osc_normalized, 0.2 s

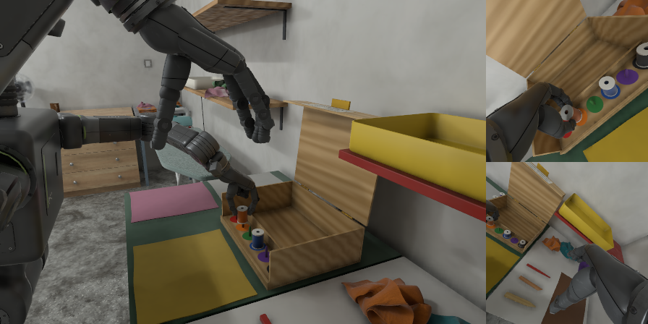R 347 -366 407, 0 0 -100, 100 0 0, 96, tips 15 -12 123, 21 106 124, 4 106 125, -13 107 122, -28 104 102. L 545 29 73, 0 0 -100, -99 14 0, 24, tips 14 -26 124, 24 -66 125, 6 -65 125, -10 -43 56, -22 -42 51. Base. Camera 255 -709 492, 35 88 -32, 93 -37 -1

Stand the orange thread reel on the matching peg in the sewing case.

[0.000, 0.000, 0.000, 0.000, 0.000, 0.000, -1.00, 0.000, 0.000, 0.000, 0.000, 0.000, 0.000, 0.000, 0.000, 0.000, 0.000, 0.000, 0.000, 0.000, 0.000, 0.000, -0.004, 0.000, -0.031, 0.000, 0.000, 0.000, 0.80, 0.000, 0.000, 0.000, 0.000, 0.000, 0.000, 0.000, 0.000, 0.000, 0.000, 0.000, 0.000, 0.000, 0.000, 0.000, 0.000, 0.000, 0.000]
